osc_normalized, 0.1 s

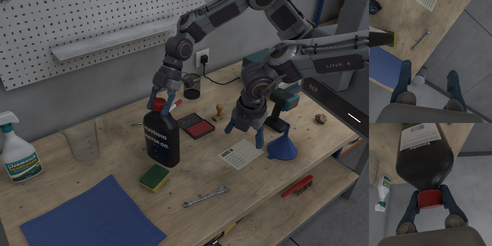R 529 -205 315, 49 30 -82, -52 86 0, 35. L 371 8 325, -3 -15 -99, -56 82 -11, 72. Base. Camera 741 521 846, -30 -73 -62, -93 38 -1

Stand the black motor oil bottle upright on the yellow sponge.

[0.000, 0.000, 0.000, 0.000, 0.000, 0.000, 1.00, 0.000, 0.000, 0.000, 0.000, 0.000, 0.000, -1.00, 0.125, -0.105, 0.094]
